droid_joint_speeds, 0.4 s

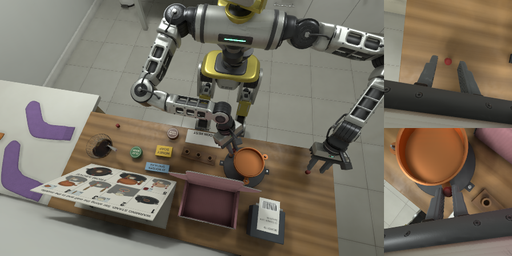R joints 72 17 -89 105 -125 70 41, 411 69 105, 29 34 -90, 77 -63 1, 16. L joints 37 86 -60 111 -114 48 29, 416 412 67, 41 -2 -91, -6 -100 0, 38. Torso joints 452. Base. Camera 675 0 889, -38 -14 -91, -21 98 -6

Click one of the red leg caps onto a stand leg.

[0.03, 0.01, 0.03, 0.04, 0.04, 0.04, 0.01, 1.00, 0.00, 0.01, 0.00, 0.01, -0.01, -0.01, 0.01, 0.66, 0.001, 0.000, 0.000, 0.000]
